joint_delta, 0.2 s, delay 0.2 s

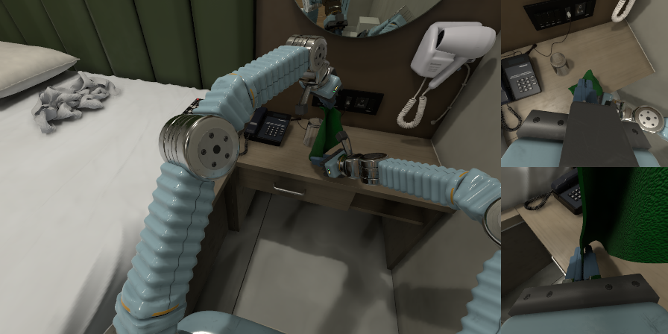R joints 9 48 25 89 42 9 76, 709 -3 53, 58 64 -51, 79 -59 16, 7. L joints -21 43 4 50 -14 53 -11, 727 -1 259, 57 -36 -74, -53 -85 0, 2. Torso joints 183. Camera 53 25 592, 70 22 -68, 31 -95 0

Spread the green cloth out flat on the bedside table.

R416428338484442498508494 L496497489546491386531498
